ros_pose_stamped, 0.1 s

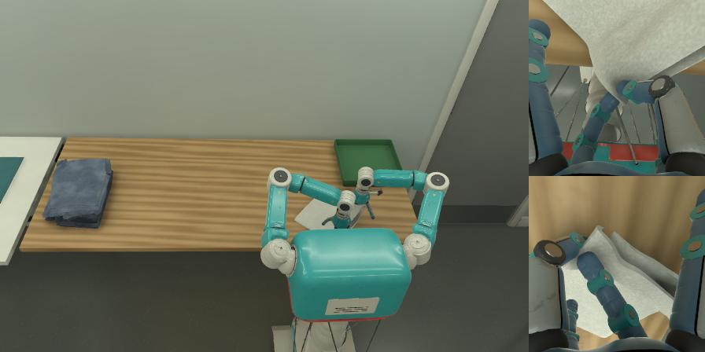R 415 -153 90, -1 -1 -100, -74 67 0, 0, tips 0 -31 122, 84 0 118, 0 -31 103, -75 0 122. L 282 -35 91, 1 0 -100, 74 -67 1, 0, tips 0 8 119, 76 0 122, 0 -5 118, -75 0 122. Base. Camera -883 439 1643, 70 -8 -71, -7 -100 4
right_pose: {position: {x: 0.4154, y: -0.1528, z: 0.0897}, orientation: {x: 0.405, y: -0.914, z: 0.002, w: 0.008}}
right_gripper: {position: 0.0000}
right_thumb: {thumb_x: 0.0000, thumb_y: -0.0309, thumb_z: 0.1223}
right_index: {index_x: 0.0843, index_y: 0.0000, index_z: 0.1180}
right_middle: {middle_x: 0.0000, middle_y: -0.0311, middle_z: 0.1027}
right_ring: {ring_x: -0.0749, ring_y: 0.0000, ring_z: 0.1222}
left_pose: {position: {x: 0.2818, y: -0.0351, z: 0.0906}, orientation: {x: 0.915, y: 0.403, z: 0.004, w: 0.002}}
left_gripper: {position: 0.0000}
left_thumb: {thumb_x: 0.0000, thumb_y: 0.0083, thumb_z: 0.1194}
left_index: {index_x: 0.0757, index_y: 0.0000, index_z: 0.1215}
left_middle: {middle_x: 0.0000, middle_y: -0.0049, middle_z: 0.1183}
left_ring: {ring_x: -0.0753, ring_y: 0.0000, ring_z: 0.1217}
base: {forward: 0.0000, left: 0.0000, turn_left: 0.000}

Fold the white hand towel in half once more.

right_pose: {position: {x: 0.4238, y: -0.1450, z: 0.1002}, orientation: {x: 0.405, y: -0.914, z: 0.002, w: 0.007}}
right_thumb: {thumb_x: 0.0000, thumb_y: -0.0017, thumb_z: 0.1071}
right_index: {index_x: 0.0851, index_y: 0.0000, index_z: 0.1173}
right_middle: {middle_x: 0.0000, middle_y: -0.0389, middle_z: 0.0920}
right_ring: {ring_x: -0.0748, ring_y: 0.0000, ring_z: 0.1223}
left_pose: {position: {x: 0.2911, y: -0.0274, z: 0.1013}, orientation: {x: 0.915, y: 0.403, z: 0.004, w: 0.001}}
left_thumb: {thumb_x: 0.0000, thumb_y: -0.0148, thumb_z: 0.1003}
left_index: {index_x: 0.0758, index_y: 0.0000, index_z: 0.1215}
left_middle: {middle_x: 0.0000, middle_y: 0.0253, middle_z: 0.0883}
left_ring: {ring_x: -0.0754, ring_y: 0.0000, ring_z: 0.1216}
base: {forward: -0.0001, left: 0.0000, turn_left: 0.001}
